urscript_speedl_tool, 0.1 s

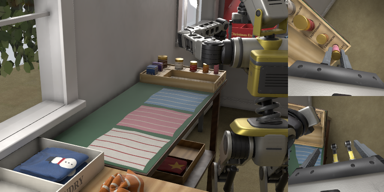R 504 407 2014, 0 100 0, 100 0 -2, 110. L 407 563 2132, -2 98 18, 100 0 7, 25. Base. Camera 678, 0 34 94, 100 -1 0

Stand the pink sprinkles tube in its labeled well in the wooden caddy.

speedl(in_tool([0.000, 0.000, 0.000, 0.00, 0.00, 0.00]), a=5) # right
rq_move(0) # right
speedl(in_tool([-0.002, 0.000, 0.016, 0.00, 0.00, 0.00]), a=5) # left
rq_move(207) # left
set_base([0.000, 0.000, 0.00])
